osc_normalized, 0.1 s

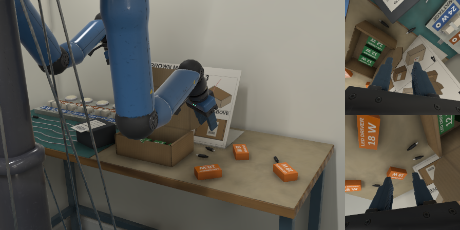R 519 -188 163, 50 0 -87, 32 93 18, 40. L 616 226 242, 9 -21 -97, 91 42 0, 40. Base. Camera -709 -799 670, 81 49 -33, 51 -86 -3

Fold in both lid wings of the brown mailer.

[0.044, 0.010, 0.020, -0.020, -0.023, 0.182, 0.16, 0.011, -0.038, -0.008, -0.039, -0.005, -0.179, 0.15, 0.000, 0.000, 0.000]
